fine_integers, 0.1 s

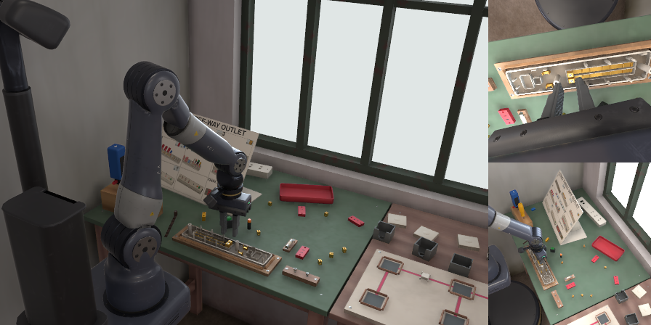R 352 -99 74, 0 0 -100, -14 99 0, 23. Base. Camera -666 -685 882, 79 42 -45, 48 -87 3
35236,-9926,7385,2158,-31321,75,2302,0,0,0

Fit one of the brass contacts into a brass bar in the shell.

37210,-10541,7899,6797,-30648,81,2880,0,0,0
